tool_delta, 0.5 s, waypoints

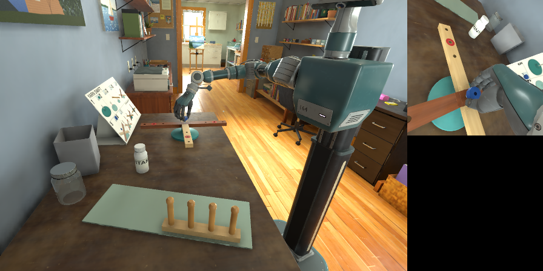R -88 425 1044, -5 100 3, -60 0 -80, 25, tips 17 29 126, 21 70 127, 3 69 128, -13 77 122, -27 79 110. Base. Camera 1318, 1 46 89, 100 -3 0

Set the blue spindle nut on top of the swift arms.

R501500507500500500485t500525493i499489498m500488496l500500500 B500500500
